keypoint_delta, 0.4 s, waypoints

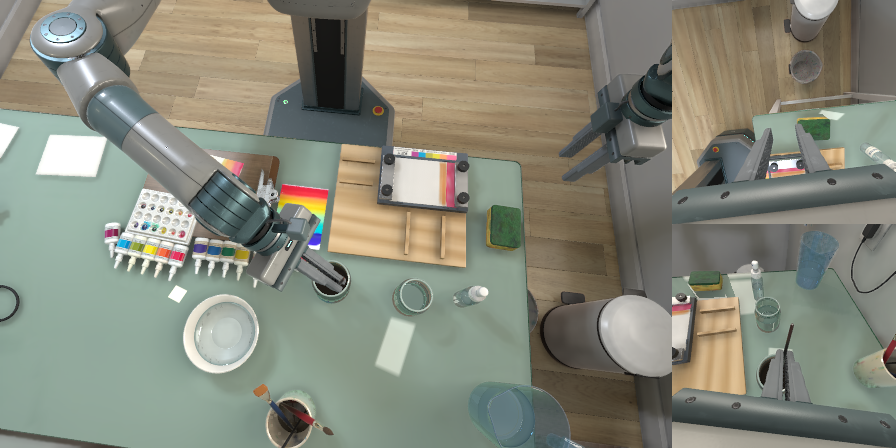R -7 635 100, 56 78 -28, -45 0 -89, 5. L 439 593 317, 0 100 0, -8 0 -100, 40. Base. Camera 770, -1 95 32, 100 1 0

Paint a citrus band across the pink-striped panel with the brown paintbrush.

R496501523497499495502499503 L500500500 B500500500
